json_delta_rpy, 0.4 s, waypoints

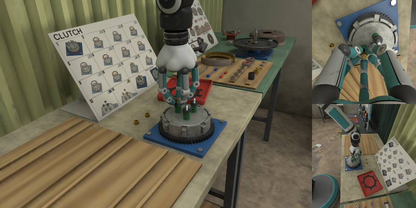R 595 -20 102, 0 0 -100, -24 97 0, 21, tips 0 -18 147, 18 -6 147, 11 15 147, -11 15 147, -18 -6 147. Camera 331 532 398, 46 -76 -45, -87 -49 -6

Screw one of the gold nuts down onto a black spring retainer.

{"arm": {"position": {"x": 0.5, "y": -0.1, "z": 0.0}, "rotation": {"roll": 0.1, "pitch": 0.2, "yaw": 46.5}, "grip": 0.12, "thumb": {"thumb_x": 0.0, "thumb_y": 1.1, "thumb_z": -0.9}, "index": {"index_x": -0.1, "index_y": 0.1, "index_z": 0.0}, "middle": {"middle_x": 0.1, "middle_y": 0.0, "middle_z": -1.0}, "ring": {"ring_x": 0.1, "ring_y": -0.1, "ring_z": 0.0}, "little": {"little_x": 0.1, "little_y": 0.1, "little_z": 0.0}}}
